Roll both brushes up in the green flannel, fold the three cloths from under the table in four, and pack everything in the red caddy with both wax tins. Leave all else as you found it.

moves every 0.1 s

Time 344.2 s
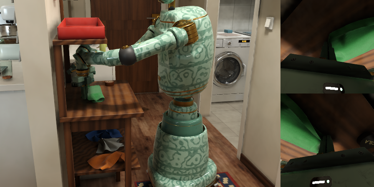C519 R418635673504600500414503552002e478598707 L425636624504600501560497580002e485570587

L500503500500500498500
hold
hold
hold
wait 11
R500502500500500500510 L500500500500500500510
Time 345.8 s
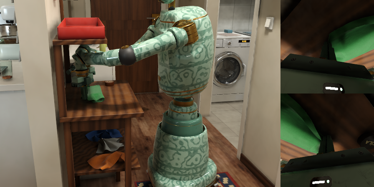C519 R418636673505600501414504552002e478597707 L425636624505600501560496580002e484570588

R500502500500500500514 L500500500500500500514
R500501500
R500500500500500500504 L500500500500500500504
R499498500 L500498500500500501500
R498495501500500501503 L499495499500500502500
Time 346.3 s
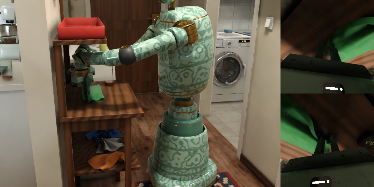C519 R418636673505600501414504552020e477597706 L424636624505600501560496580020e484570588

R497488501500500503500 L499489498499500503500
R497483502500500503500 L499484497499500503505
R499483503499499504500 L500483496499501504500
R501486505499498506505 L502486495499502506503
R506490510499496509500e505515522 L510490493498504509500
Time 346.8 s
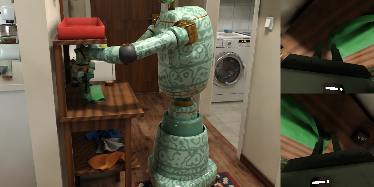C519 R417629674499600500414500551028e477597710 L424629622499600500561501579028e485567583

R511493514498493512503e511522528 L519493490497507511500
R517495516498492513500 L526494490497508512500
R520495516499492512500 L529495492496508512504
R522496515500491510500 L530495494496509510500
R524497513501489508500 L530496496495511507500
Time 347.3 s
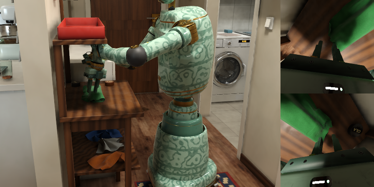C519 R424624682478598496410482540030e485609724 L435625618478597495569519570032e496566565

R526497512502489507500 L531496498495511506500
R527497512503490507504 L532496499495510505500
R528497512503490507500e510506530 L532497499496510505500
R528498511502491506505e510505529 L531497500496509505503
R527499510502492506500e511504526 L530498501496509505500
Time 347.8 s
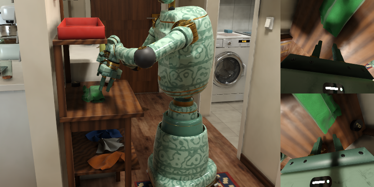C519 R438622688466594495408468521036e492614739 L451622617466594493578532554034e505566556

R526499509501493505500e511503522 L528498502496508504500
R524499507501493504500e509502519 L525499502497507503500
R521500506501494504500 L522499502497505503500
R512501504 L513500501498503502500
L505501501
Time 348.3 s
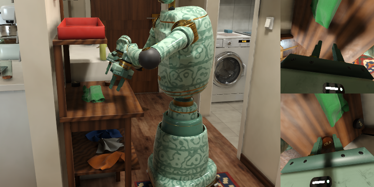C519 R450621691458591492409459509035e498616747 L464621618458591492581541542035e509566553

R500501500
L500501500
hold
hold
hold
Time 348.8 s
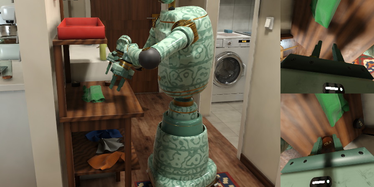C519 R450621691459591492409459509035e498616747 L464621618459591492581541542035e509566553

B497501500
B489504500
B478507500
R503500500 B466511500
B455515500
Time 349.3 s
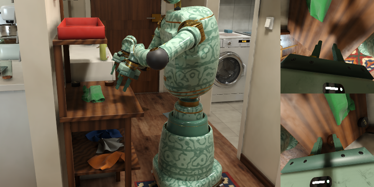C519 R461621690459591492409460509035e506616746 L475621616459591492581541542035e517566552

B447518500
B441519501
B437520501
B436521501
B438521500
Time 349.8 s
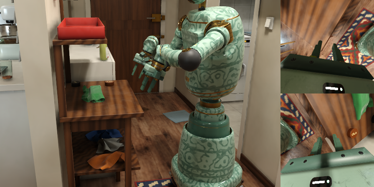C519 R494621685459591492409459509035e538616742 L509621612459591492581541542035e549566548

B442519500
B449517500
B458514500
B467511500
B479507501
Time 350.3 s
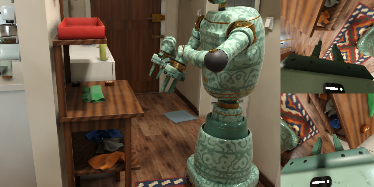C519 R517621682459591492409459509035e564616738 L531621609458591492581541542035e575566544

B491503501
hold
hold
hold
hold
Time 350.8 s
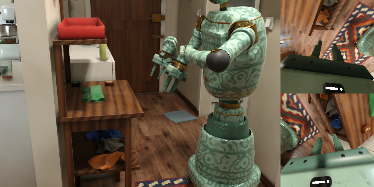C519 R519621682459591492409459509035e566616738 L534621608459591492581541542035e578566544

hold
hold
hold
R500504500 L501504500
R500510500e504513493 L500510500e498510499
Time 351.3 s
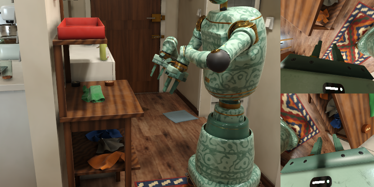C519 R519622682459591492409459509035e567616737 L534622608459591492581541542035e578566544

R500516500e503521491 L500516500e496518499
R500522500e498524495 L500522500500500499500e494524498
R499525500500500500500e495522501 L499524500e494526498
R500529500e496523504 L500529500e495529498
R500527500e490519509 L501527500e495527498
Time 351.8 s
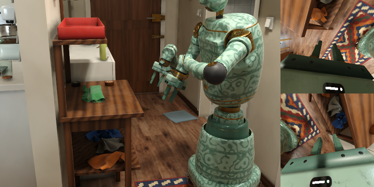C519 R519634682459591492409460509035e569629735 L533634608459591492581540542035e576579543

R500524500e484516512 L501524500e494524498
R500522501e482515512 L500521500e493523498
R500523501500500499500e483516510 L500523500e493524498
R501524500e483516510 L500523500e493525498
R500524500e483516510 L500523500e492525498
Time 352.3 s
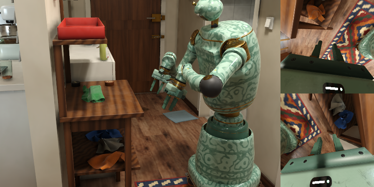C519 R519646682460591492409460509035e562638740 L533646608459591492581540542035e572593542

R500524500e483516510 L500523500e492525498
R500521500e480514510 L500523500500500499500e492524498
R501521500e481513509 L500525500500500498500e492524498
R501522500e483514508 L500528500501500498500e493525498
R500523500e483515507 L500531500501500497500e493526498
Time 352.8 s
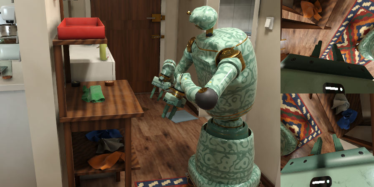C519 R519657682460591492409460509035e554647745 L533659608462592493582538543035e568606541

R499525500500500499500e485517505 L500532500501500497500e493528499
R499528500500500498500e489520503 L500532500500500497500e492528499
R500530500501500497500e492522501 L500531500500500497500e492528499
R500531500501500496500e494523500 L500531500501500496500e493527499
R500529500501500496500e492522500 L500529500501500496500e493526498
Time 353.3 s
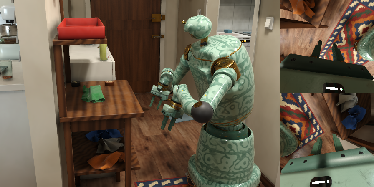C519 R519672682464593493407465509035e549658746 L533675608468594494584532543035e565621541

R500524500e485517502 L500524500e491523498
R500516500500500499500e483511503 L500516500500500499500e491516498
R500509500500500499500e490504502 L501508500500500499500e495507499
hold
hold
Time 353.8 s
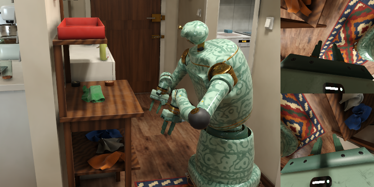C519 R518677682466594493406466509035e545663746 L533680608469595494585530543035e562628540

hold
hold
hold
B500508500
B500523501
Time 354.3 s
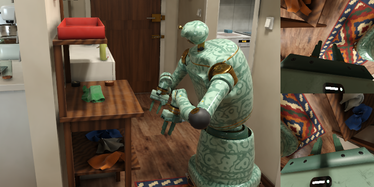C519 R518677681466594493406467509035e545663745 L533680608470595493585530543035e562628539

B500539501
B499549502
B499552501
B499548501
R500501501 B500538501
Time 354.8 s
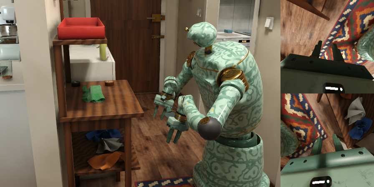C519 R524677655466594493406467508035e550663722 L539680581470595494585530544035e568628516

B500523501
hold
hold
hold
hold
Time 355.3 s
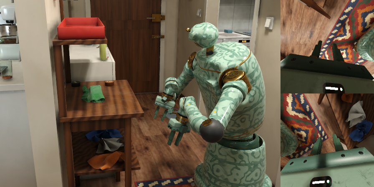C519 R524677651466594493406467508035e551663717 L539680578470595494585530544035e569628510

hold
hold
R495507502499500504500
R490513504498500508500
R487518507498501511500
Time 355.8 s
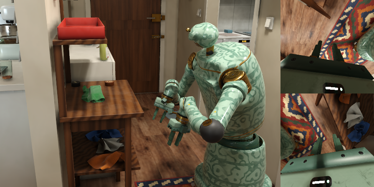C519 R522679652462592492408462508035e559667716 L539680578470595494585530544035e569628510

R484521508498501513500
R481524509498501515500e557509504
R480525510497501516500e549502509
R480525510497501516500e541497512
R481525509497501516500e534495512
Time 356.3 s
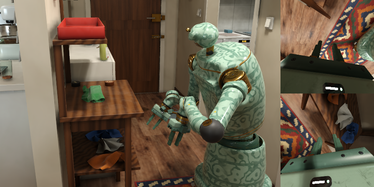C519 R512692657438578488421439511035e586672718 L539680578470595494585530544035e569628510

R482524509497500516500
R484523508497500514500
R486520507497500512500
R489516505498500510500
R493510503499500507500
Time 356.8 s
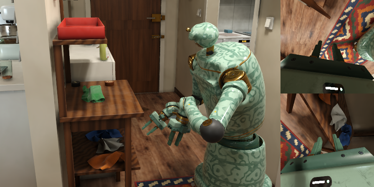C519 R504702660423562485436425514035e596669721 L539680578470595494585530544035e569628510

hold
hold
hold
R500500501
R497497501502498503500
R491490501506496509500
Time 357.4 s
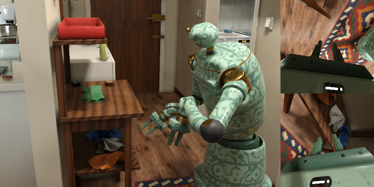C519 R503701661421559485439422511035e596669721 L539680578470595494585530544035e569628510

R485482500511493515500
R481473498515489521500
R479465495520486527500
R480457490526483532500
R484452483532480536500e491499505
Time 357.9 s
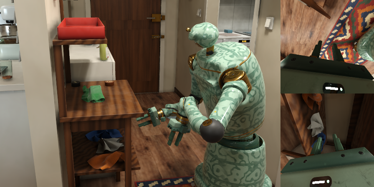C519 R493683657406526479481407469035e593669723 L539680578470595494585530544035e569628510

R492450475537477540500e491498506
R502453467542476543500e490497507
R513461459548475546500e488497507
R523475454553474547500e488497508
R531494454557474548500e487496509
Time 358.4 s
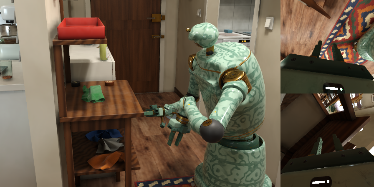C519 R498664638421489440561478424035e587668726 L539680578470595494585530544035e569629510

R534515458560474549500e486495509
R533535467563475548500e485494509
R526552481564477547500e485493510
R515563499565479545500e485493510
R504566516564480543500e486493510
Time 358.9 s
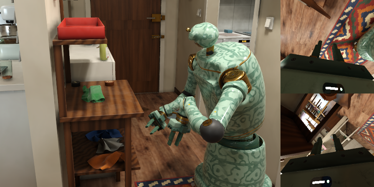C519 R510687628452526416548588499035e581665730 L539680578470595494585530544035e569628510

R491563532563484540500e487493509
R480553544560487536500e488494507
R472541552556490533500e489494506
R468528555552493529500e491495505
R468515553546495526500e492495504
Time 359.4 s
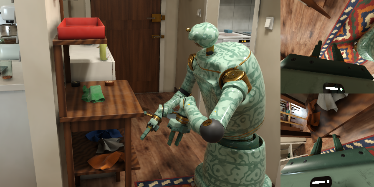C519 R500708650440562450494559580035e575662734 L539680578470595494585530544035e569628510

R470504548540497522500e493496504
R475498541533499518500e495497503
R481494532526500514500e497498502
R487494522518500510500e498499501
R493497512510501506500e499500500
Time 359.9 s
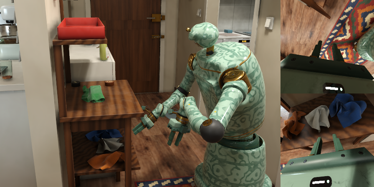C519 R487706669422560482480504598035e573660736 L539680578470595494585530544035e569628510

R498500505
R500500501
R501500500500500500500
hold
R500501499
R498503499
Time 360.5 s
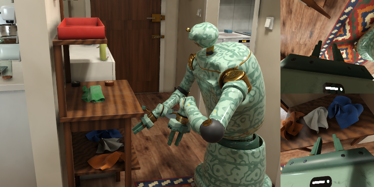C519 R487706671421559485481500598035e572660736 L539680578470595494585530544035e569628510

R497504499
R496504499499500501500
R496504499
R495504500500500501500
R495504499500500501500
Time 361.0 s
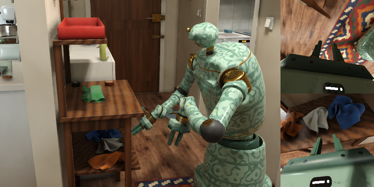C519 R485708670420558484481500598035e572661735 L539680578470595494585530544035e569628510

R496504499
R496505499500500501500
R496504499
R496504499
R496504500500500501500
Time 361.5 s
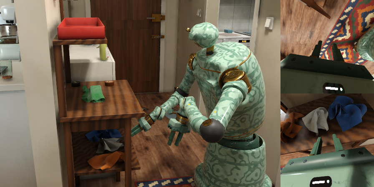C519 R482710670419557484481500598035e571662733 L539680578470595494585530544035e569628510

R495504500
R495504499499500501500
R496504499499500501500
R496504499
R495504499500500501500
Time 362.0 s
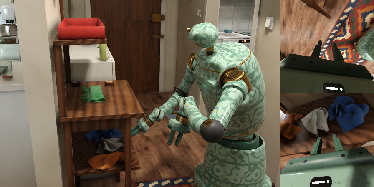C519 R480711670418555484481500598035e570663731 L539680578470595494585530544035e569628510

R495504499
R496505500500500501500
R496504500
R496504499500500501500
R496504499500500501500
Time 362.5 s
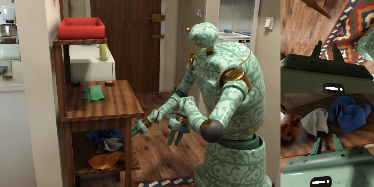C519 R477713669418554484481500598035e569664729 L539680578470595494585530544035e569628510

R495504499
R495503499500500501500
R495503499
R496504499
R496504499
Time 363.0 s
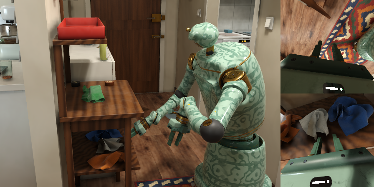C519 R475714669417553484481500598035e568665727 L539680578470595494585530544035e569628510

R495504499
R495503499
R495504499
R496504499
R496504498
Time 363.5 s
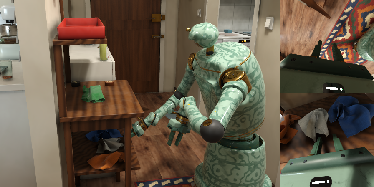C519 R472716668417553484481500598035e566665725 L539680578470595494585530544035e569628510

R495504499
R495503499
R495503499
R495503499
R495503499
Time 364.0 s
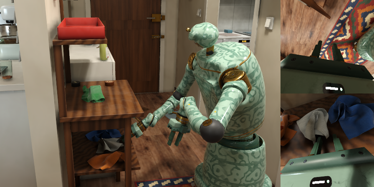C519 R469718668417553484481500598035e564666723 L539680578470595494585530544035e569628510

R495504499
R495504499
R495503499
R495503499e494498500
R496503499
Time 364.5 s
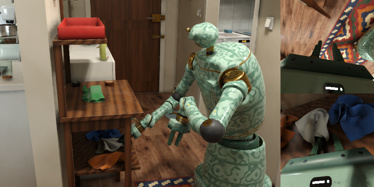C519 R466719667417553484481500598035e562666721 L539680578470595494585530544035e569629510

R496502500
R497502499
hold
hold
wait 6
R500501500499500500495
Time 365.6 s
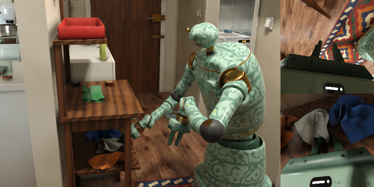C519 R465720667417553484481500598036e561666721 L539680578470595494585530544035e569629510

hold
hold
hold
R500501500500499500492
hold
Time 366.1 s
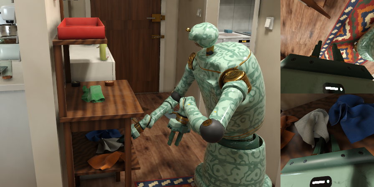C519 R465720667417553483480500598023e561666721 L539680578470595494585530544035e569629510

R500500500500500500490
R500500501
R500500501500500500495
R500500501
R500500500500500501497
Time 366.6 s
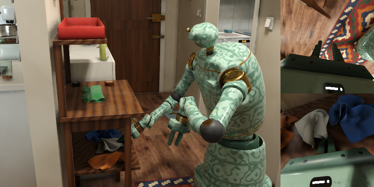C519 R465719667417553483480500598002e561665721 L539680578470595494585530544035e569629510

hold
R500501500500500500506
hold
R500500501500500500495
hold
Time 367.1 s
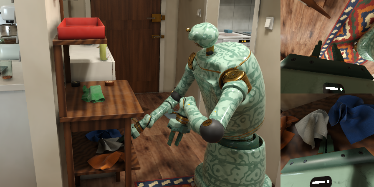C519 R465719667417553483481500598002e561666721 L539680578470595494585530544035e569629510

hold
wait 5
R501500500501499500500 L500501500501501500500
R502498500503498500500 L499500500502501500500
R503496501504497500500 L499500500502501499500
R504496501505497500500 L499500500503502499500
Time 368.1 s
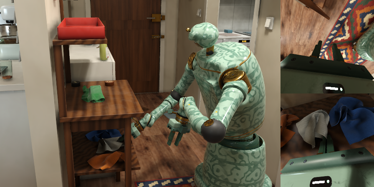C519 R466718668417554483478496597002e560665723 L539680578471596496586528543035e570628509

R505495501505496500500 L499500500503502499500
R505494501506496500500 L499500500503502499500
R506493501506496500500 L499501501504502499500
R507492502506496500500 L499501500504502499500
R508491502507496500500 L499500500504503499500
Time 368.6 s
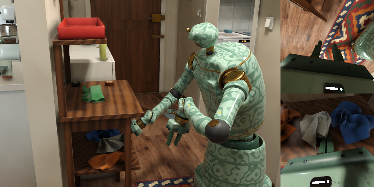C519 R469714668419556483471486595002e560662727 L538680578473596504588524542035e574627507

R509491502507496500500 L498500500504503499500
R510490501508494499500 L498501500505503500500
R512488502509493499500 L498501500506502500503
R515486501511492498500 L498501500508502501500
R518485501512491498500 L498501500509503501500
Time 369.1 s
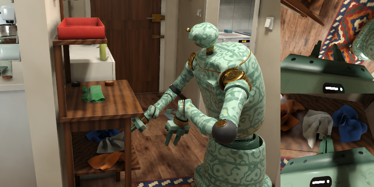C519 R475708669422560484460471587002e559657734 L537680578473595516590519540038e579626503

R521483500513490498500 L498501500510503502500
R524482499513489497500e494484515 L497501500510503502500
R525480498513489497500e493484513 L498502500510503501500
R524480497513489497500 L498503500510503501500
R523481496514489497500 L498502500510503502500
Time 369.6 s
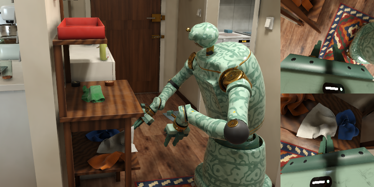C519 R487697668428568485443455569002e557650741 L536680578473590534592514538038e589624499

R521481495514489498500 L498502500511503502500
R519481493512488497500 L497503500511503501500
R518482491511488496500 L497503500511503501500
R518483489510488496500 L497503500510503502500
R518484487510488496500 L498504500510504502503
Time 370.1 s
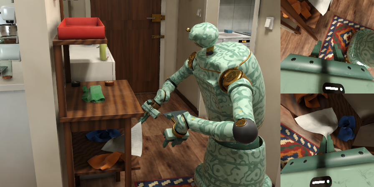C519 R498688663436576485427447544002e553647741 L534682578473581552593509535038e596622497

R517484486510488496500 L498504500510504502500
R516484484510489496500 L497504500511503502500
R516484483510489496500 L497504500511503501500
R515484483510488496500 L497504500510503501500
R513483483510488496500 L497504500510503502500
